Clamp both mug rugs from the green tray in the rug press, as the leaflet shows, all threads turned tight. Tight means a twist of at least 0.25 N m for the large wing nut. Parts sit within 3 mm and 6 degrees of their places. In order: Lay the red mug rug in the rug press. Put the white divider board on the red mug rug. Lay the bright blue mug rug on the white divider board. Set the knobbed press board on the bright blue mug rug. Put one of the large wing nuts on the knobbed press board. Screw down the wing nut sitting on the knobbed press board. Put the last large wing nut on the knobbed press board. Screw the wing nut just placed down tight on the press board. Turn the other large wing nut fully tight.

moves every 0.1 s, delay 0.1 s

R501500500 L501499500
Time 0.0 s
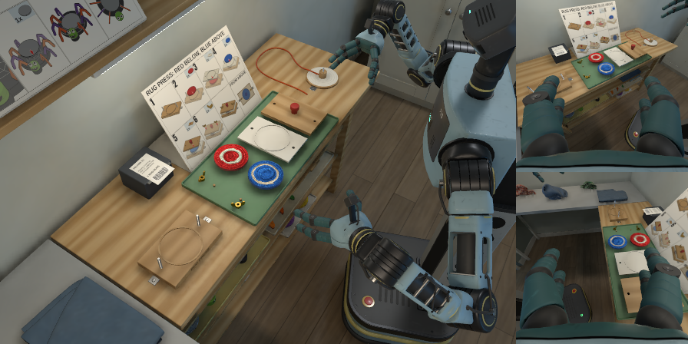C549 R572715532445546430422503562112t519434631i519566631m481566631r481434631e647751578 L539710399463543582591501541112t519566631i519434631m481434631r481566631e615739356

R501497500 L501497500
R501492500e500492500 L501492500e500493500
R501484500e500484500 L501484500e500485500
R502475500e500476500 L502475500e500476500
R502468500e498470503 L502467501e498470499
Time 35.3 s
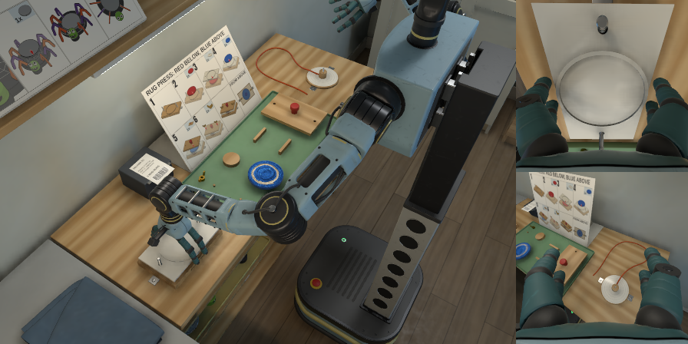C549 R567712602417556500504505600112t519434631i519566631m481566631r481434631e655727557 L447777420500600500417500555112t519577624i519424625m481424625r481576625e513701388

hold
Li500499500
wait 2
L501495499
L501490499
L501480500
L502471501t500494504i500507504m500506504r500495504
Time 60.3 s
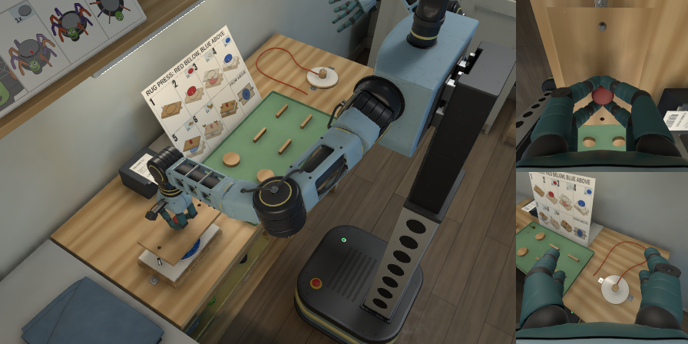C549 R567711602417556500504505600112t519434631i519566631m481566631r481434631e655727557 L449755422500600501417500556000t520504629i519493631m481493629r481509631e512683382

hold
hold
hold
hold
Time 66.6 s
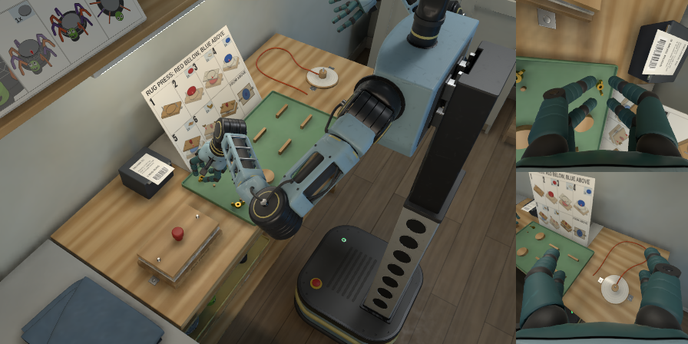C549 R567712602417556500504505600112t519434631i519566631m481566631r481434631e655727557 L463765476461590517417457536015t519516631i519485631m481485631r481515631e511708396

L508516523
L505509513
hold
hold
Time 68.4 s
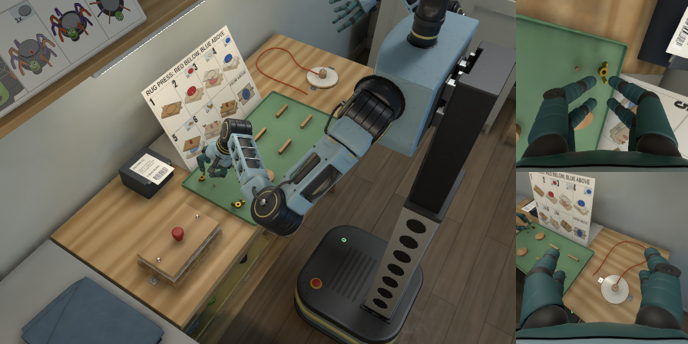C549 R568712602417556500504505600112t519434631i519566631m481566631r481434631e655727557 L465770484461590520416457533015t519516631i519485631m481485631r481515631e512713401

L489502500493499485500
L486503500490499481500
L486503500489499479500
L486504500489500479500
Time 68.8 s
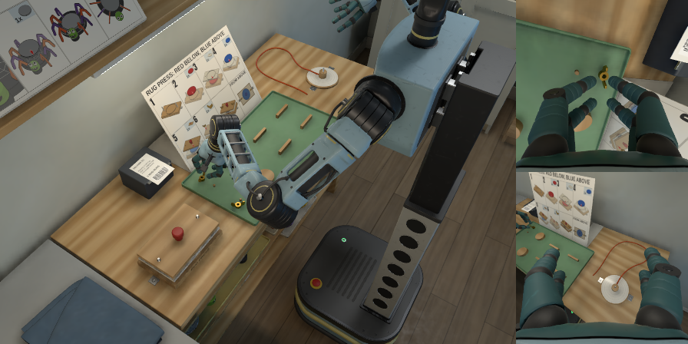C549 R568712602417556500504505600112t519434631i519566631m481566631r481434631e655727557 L462772483476596512410473535015t519516631i519485631m481485631r481515631e508713410

L487505500490500480500
L490507500493500485500
L494510500495499489500
L497513500
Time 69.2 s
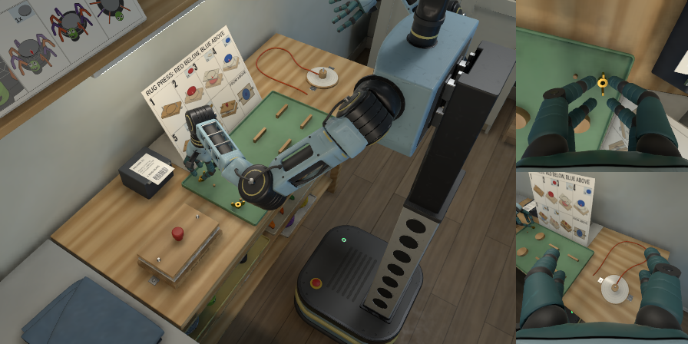C549 R567712602417556500504505600112t519434631i519566631m481566631r481434631e655727557 L458774483497600502407496536015t519516631i519485631m481485631r481515631e504713421

L499515500
L500513499
L501510499
L501506499
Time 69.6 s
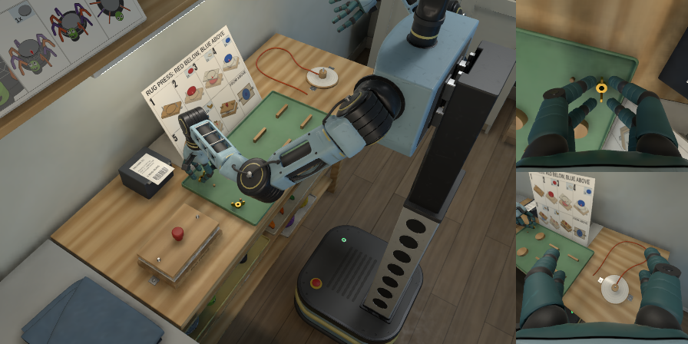C549 R568712602417556500504505600112t519434631i519566631m481566631r481434631e655727557 L458778483500600500406500535015t519516631i519485631m481485631r481515631e504714423

hold
hold
Lt500495500i500505500m500505500r500495500
hold
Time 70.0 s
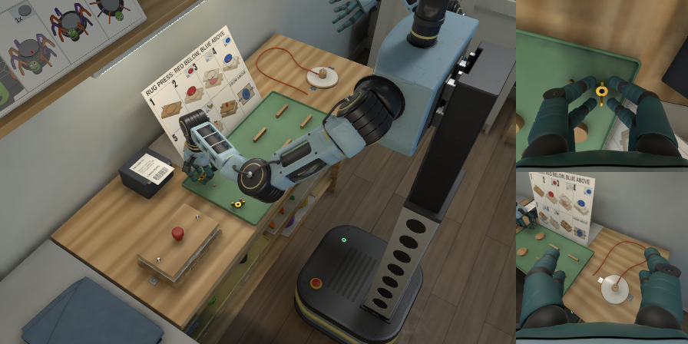C549 R568712602417556500504505600112t519434631i519566631m481566631r481434631e655727557 L458780483500600500406500535015t519516631i519485631m481485631r481515631e504714423

Lt500494500i500505500m500505500r500495500
Lt500494500i500505500m500505500r500495500
Lt500494500i500505500m500505500r500495500
Lt500495500i500505500m500505500r500495500
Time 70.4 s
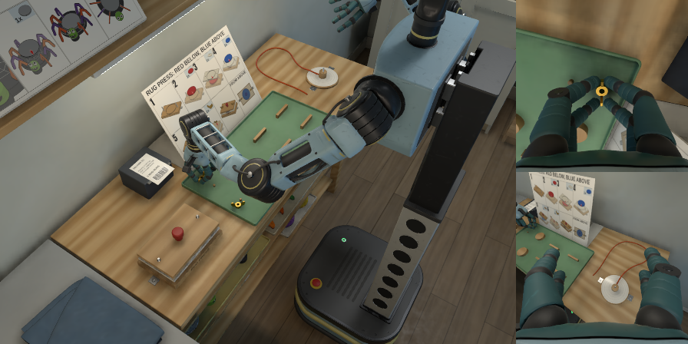C549 R568712602417556500504505600112t519434631i519566631m481566631r481434631e655727557 L458780483500600500406500535002t519509632i519490631m481491631r481509631e504714423

Lt500496498i500507497m500506497r500494497
Lt500488493i500519490m500518490r500482490
Lt500481488i500528481m500527482r500472482
Lt500480488i500530480m500529481r500471481
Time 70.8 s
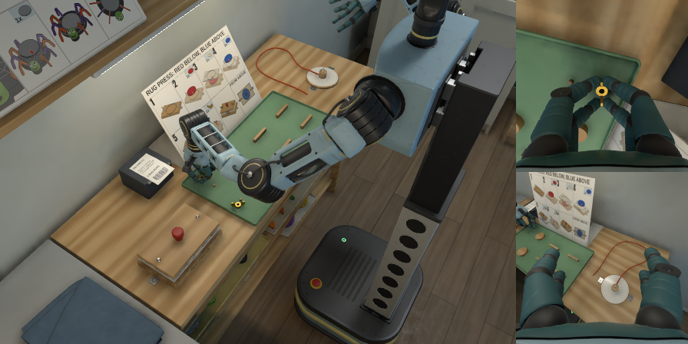C549 R568712602417556500504505600112t519434631i519566631m481566631r481434631e655727557 L458780483500600500406500535000t519507631i519492631m481493631r481507631e504714423

hold
hold
L500497499
L500493499
L500486497501500501500
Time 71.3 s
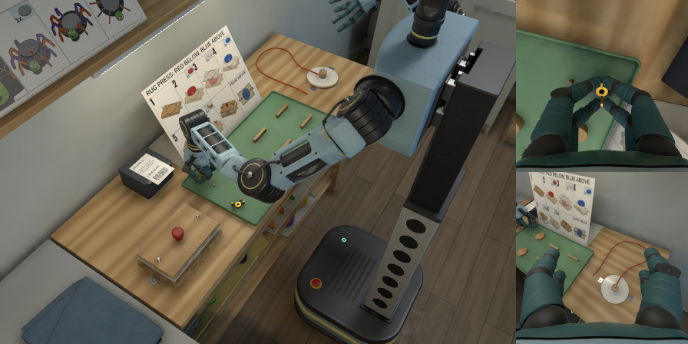C549 R568712602417556500504505600112t519434631i519566631m481566631r481434631e655727557 L458779483500600500406500535000t519506630i519493631m481493631r481507631e504714423

L501479493501499503500
L502469486503496506500
L503461478504494509500
L503458469505491511500
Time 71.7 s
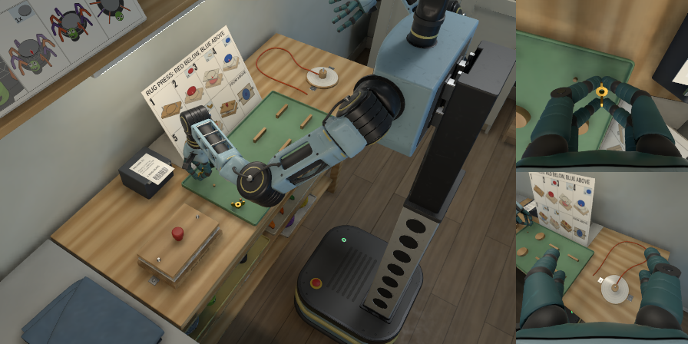C549 R567712602417556500504505600112t519434631i519566631m481566631r481434631e655727557 L458771480494600502406494532000t519506630i519493631m481493631r481507631e504712416

L503459460506489512500
L503465453505486509500
L503473449503484505500
L502481447500483497500
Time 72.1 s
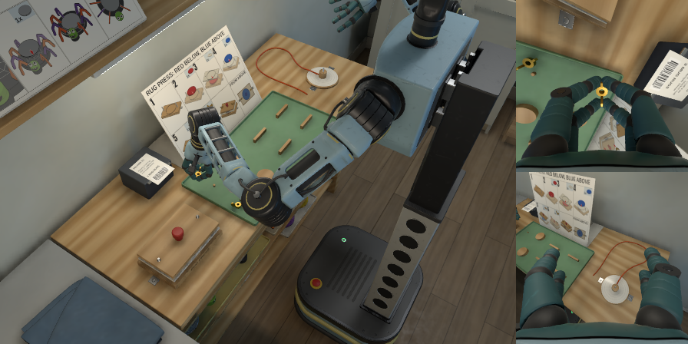C549 R568711602417556500504505600112t519434631i519566631m481566631r481434631e655727557 L458759467482598506403481519000t519506630i519493631m481493631r481507631e508704398

L502488448498483490500
L501493452497485486500
L501498458497487485500
L500503466497491488500
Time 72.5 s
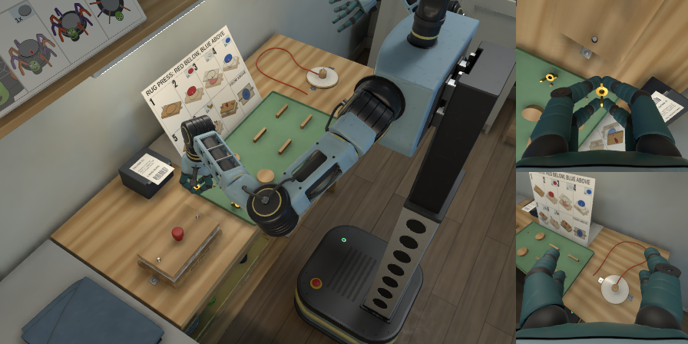C549 R567712602417556500504505600112t519434631i519566631m481566631r481434631e655727557 L458756452493600502400493502000t519506630i519493631m481493631r481507631e509697390

L501507474498494492500
L501508482
L501507488
hold
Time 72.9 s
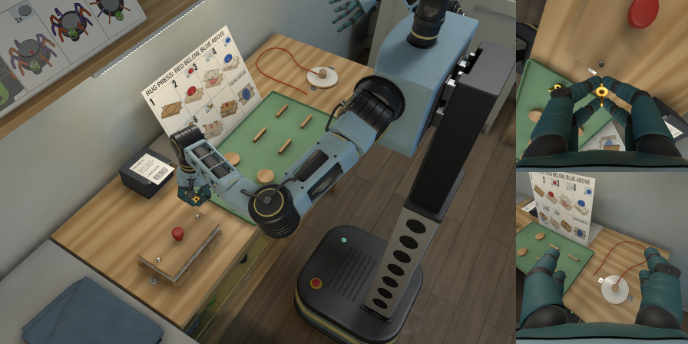C549 R567711602417556500504505600112t519434631i519566631m481566631r481434631e655727557 L459759445500600500400500497000t519506630i519493631m481493631r481507631e510696388

L501502497
hold
L501500499
hold
hold
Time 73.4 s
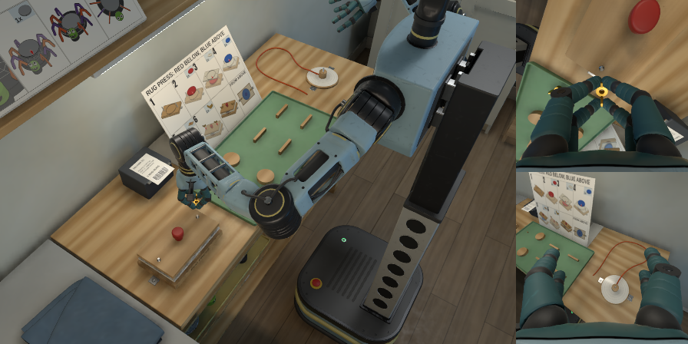C549 R567712602417556500504505600112t519434631i519566631m481566631r481434631e655727557 L459760444500600500400500497000t519506630i519493631m481493631r481507631e510696388

L501500497
L501502494
L502504489
L502506486
L502507485
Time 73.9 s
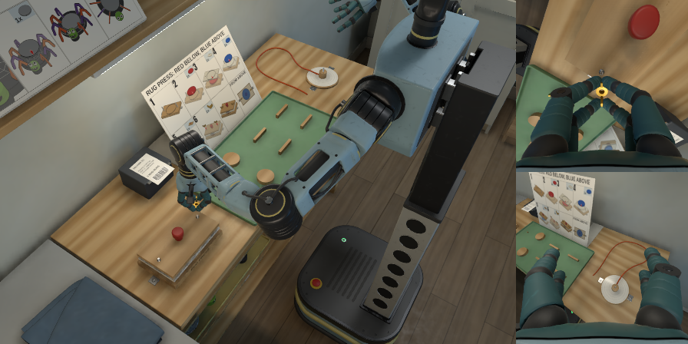C549 R567712602417556500504505600112t519434631i519566631m481566631r481434631e655727557 L459761442500600500400500497000t519506630i519493631m481493631r481507631e511694387

L502508486
L502508490t500482490i500530480r500471481
L501507494
L501506497
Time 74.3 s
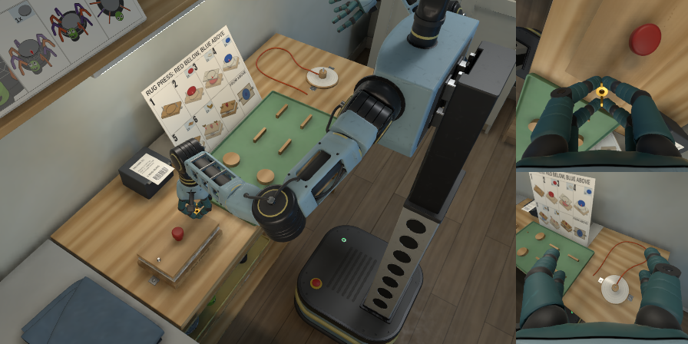C549 R567711602417556500504505600112t519434631i519566631m481566631r481434631e655727557 L459763438500600500400500497000t519506630i519493631m481493631r481507631e512693385

L501506499
L501505500
L501504500500504500500
L501502500500522500500
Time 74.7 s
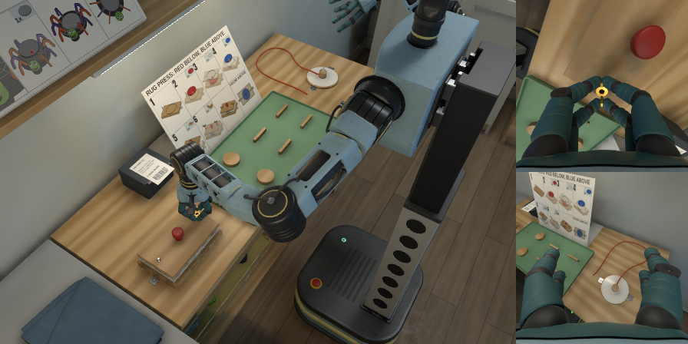C549 R567712602417556500504505600112t519434631i519566631m481566631r481434631e655727557 L459765438500600500400500498000t519506630i519493631m481493630r481507631e512693385

L501501499500543500500
L501501499500560500500
L501501499500568500500
L501500499500572500500
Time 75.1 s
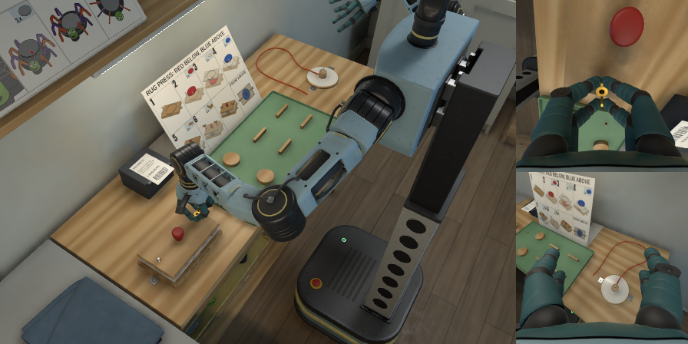C549 R568712602417556500504505600112t519434631i519566631m481566631r481434631e655727557 L459765438500600500412500548000t519506630i519493631m481493630r481507631e512693385

L501500499500573500500
L502500499500573500500
L502500499500569500500
L502498499500551500500
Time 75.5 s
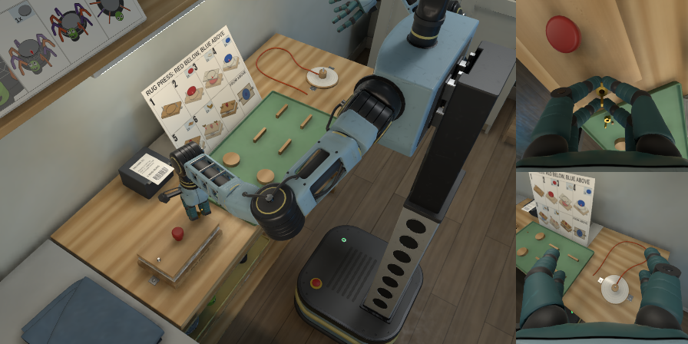C549 R567712602417556500504505600112t519434631i519566631m481566631r481434631e655727557 L459765438500600500471500596000t519506630i519493631m481493630r481507631e511692385

L501496499500530500500
L501495499
hold
hold
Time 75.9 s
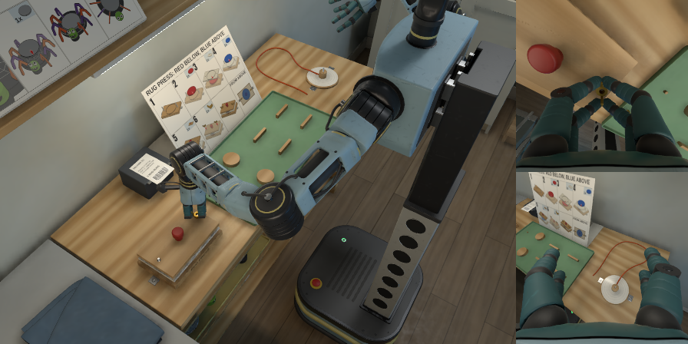C549 R567712602417556500504505600112t519434631i519566631m481566631r481434631e655727557 L459765438500600500497500600000t519506630i519493631m481493630r481507631e511691385

hold
L502497499t500486493i500523486m500522487r500477486
L501497499500500501500t500495498i500508496m500508496r500492496
L501497499500500504500t500501500i500499500m500499500r500501500
L500496499500500507500t500503500i500497500m500497500r500503500
L500496499500500511500t500504500i500495500m500495500r500504500
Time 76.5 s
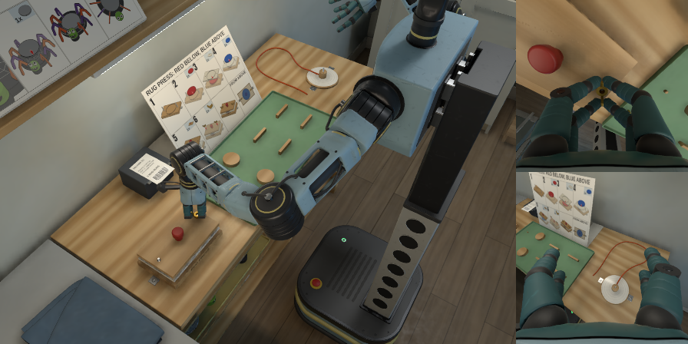C549 R567711602417556500504505600112t519434631i519566631m481566631r481434631e655727557 L459765438499600500497500600001t519509631i519491631m481492631r481509631e512690384

L499497499499500515500t500517499i500483499m500483500r500516499
L498498500499500518500t500527499i500475500m500475500r500526499
L498499501499500520500t500521500r500521500
L499499503500500521500m500487500
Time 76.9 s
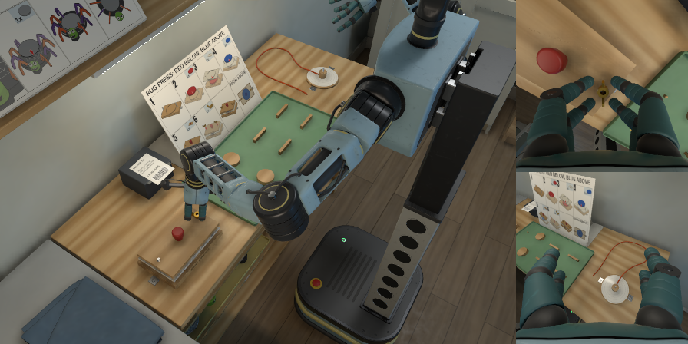C549 R567711602417556500504505600112t519434631i519566631m481566631r481434631e655727557 L458764438482598499497501600040t519530631i519473631m481474631r481527631e513685381

L499500504500500521500
L499499505500501520500
L499499507500501519500
L499499507500501517500
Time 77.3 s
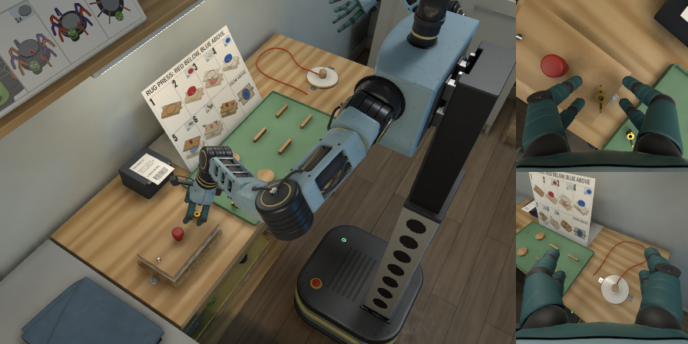C549 R567712602417556500504505600112t519434631i519566631m481566631r481434631e655727557 L457764439461592498497500600054t519535631i519465631m481465631r481535631e514682380

L497499508500500514500
L489500511500500510500
L480500517
L480500526
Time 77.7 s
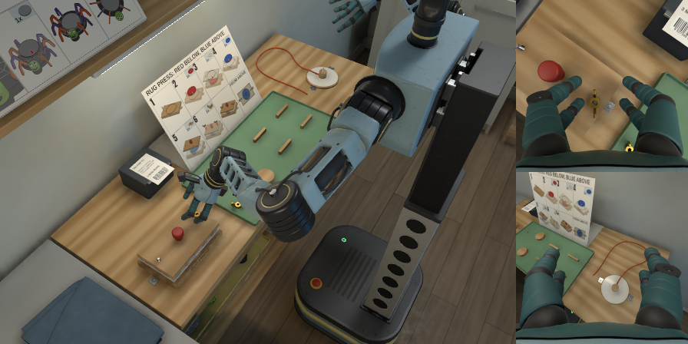C549 R568711602417556500504505600112t519434631i519566631m481566631r481434631e655727557 L454764442448585498497500600054t519535631i519465631m481465631r481535631e514687381

L489499532
L506499530
L521499523
L531499506m500506500
